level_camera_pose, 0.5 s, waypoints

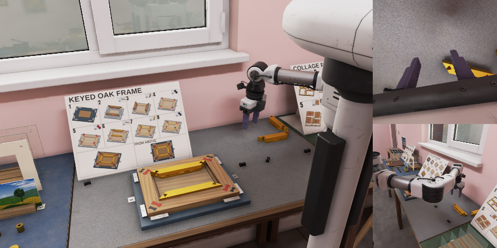R 236 535 1083, -6 99 12, 72 -4 69, 57. Base. Camera 613, -2 44 90, 100 5 0
R559634521494599512572496569057 B500500500

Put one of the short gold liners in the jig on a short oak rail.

R590637548495598518596499528057
